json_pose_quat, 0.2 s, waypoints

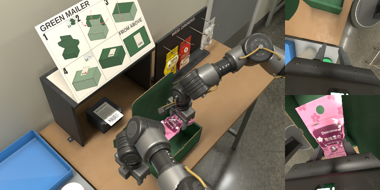R 593 -52 136, 5 -5 -100, 94 -35 6, 59. L 597 279 220, -2 -6 -100, -98 22 0, 40. Base. Camera 337 665 1190, 33 -55 -76, -86 -51 0
{"right": {"position": [0.593, -0.052, 0.136], "rotation": [0.034, 0.821, 0.570, 0.005], "gripper": 0.059}, "left": {"position": [0.597, 0.279, 0.220], "rotation": [0.027, 0.625, -0.780, 0.019], "gripper": 0.040}, "base": [0.000, 0.000, 0.000]}

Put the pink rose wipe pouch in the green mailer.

{"right": {"position": [0.606, -0.025, 0.129], "rotation": [0.032, 0.798, 0.601, -0.040], "gripper": 0.058}}
